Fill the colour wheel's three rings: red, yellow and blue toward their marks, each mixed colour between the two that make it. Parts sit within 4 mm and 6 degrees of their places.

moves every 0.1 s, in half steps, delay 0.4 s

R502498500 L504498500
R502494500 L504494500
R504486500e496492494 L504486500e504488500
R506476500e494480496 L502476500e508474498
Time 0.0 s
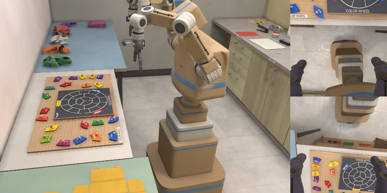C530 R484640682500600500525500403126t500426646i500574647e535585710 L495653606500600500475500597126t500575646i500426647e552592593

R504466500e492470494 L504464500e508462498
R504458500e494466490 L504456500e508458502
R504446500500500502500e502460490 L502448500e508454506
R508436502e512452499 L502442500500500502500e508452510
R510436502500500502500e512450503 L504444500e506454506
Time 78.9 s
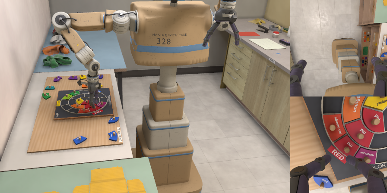C530 R440707582500600502521498598028t500477646i500522646e402604596 L586599543500600500402500480126t500575646i500426647e603535607

R567496399498534502500e570516412
R562498409498530500500e566506427
R547510432498522500500e554510449
R534520450498516500500
R521522473498510500500
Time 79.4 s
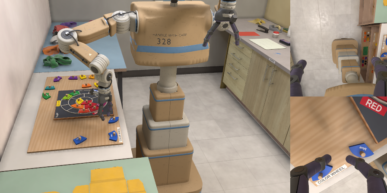C530 R460707552500600501551499586028t500477646i500522646e418613568 L586599543500600500402500480126t500575646i500426647e603535607

R511516485
R506508496498502500500
hold
hold
hold
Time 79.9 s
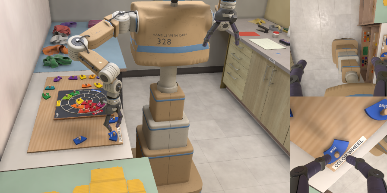C530 R469711537500600501565499576028t500477646i500522646e428616560 L586599543500600500402500480126t500575646i500426647e603535608

hold
hold
R500496504
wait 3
R500508502t500505500i500495500
R498520502
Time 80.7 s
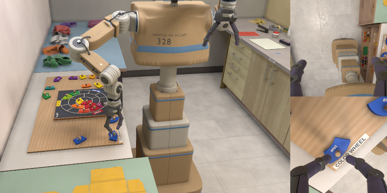C530 R469712537500600500565500576028t500477646i500522646e428616560 L586599543500600500402500480126t500575646i500426647e603535608

R500524502t500505500
R500520502t500505500i500495500
R502512502t500505500i500495500
Rt500505500i500495500
Rt500505500i500495500
R500492502t500501500i500499500
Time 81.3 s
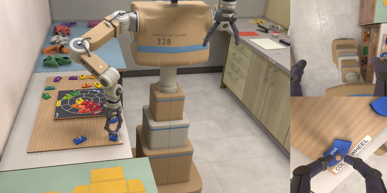C530 R469716537500600501565500576018t500483646i500518646e429619560 L586599543500600500402500480126t500575646i500426647e603535608

R500476504t500506497i500490496
R498458506t500511494i500481491
R489446517500494500500t500515493i500477489
R477444529500490500500i500478489
R462456550500484500500t500515493i500478489
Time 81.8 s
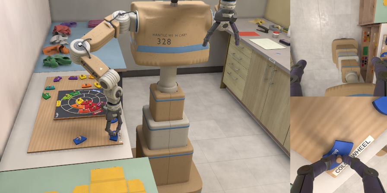C530 R469716537500600500565500576010t500487646i500514647e429618560 L586599544500600500402500480126t500575646i500426647e603535608

R447470569500478500500
R438486585500472500500
R433494595500468500500
R433496603502466502500
R435496607502466502500
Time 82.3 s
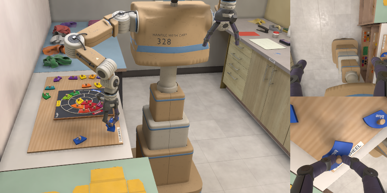C530 R462705545500600500558500581006t500489645i500512646e418612568 L586599543500600500402500480126t500575646i500426647e603535608

R439498609502466500500
R441498611500468500500
R446498615500468500500
R450496619500466500500e484442613
R454496616500466500500e496444612
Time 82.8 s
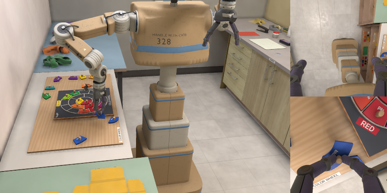C530 R445704570500600500532500595006t500489645i500512646e403604593 L586599544500600500402500480126t500575646i500426647e603535607

R458496616500466498500
R460498620500464498500
R464498618500464500500e523452599
R471496610500468500500e529466593
R479498593500472500500e530478581
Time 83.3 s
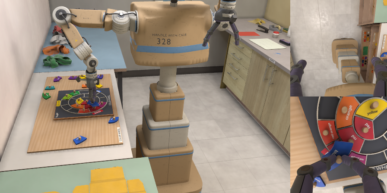C530 R431704600500600500503500600006t500489645i500512646e400590621 L586599544500600500402500480126t500575646i500426647e603535607

R482508575500478500500e534498586
R487518555500484500500e554532619
R496526536500490500500e553552608
R501528522e540554570
R500518510500498500500e520534531
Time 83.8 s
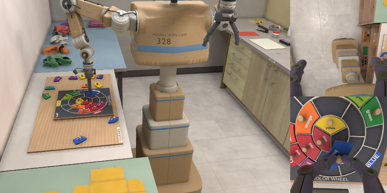C530 R423704627500600501476499597006t500489645i500512646e407582645 L586599544500600500402500480126t500575646i500426647e603535607

hold
hold
hold
R502500498504500502500
R500506496506500506500e492520492
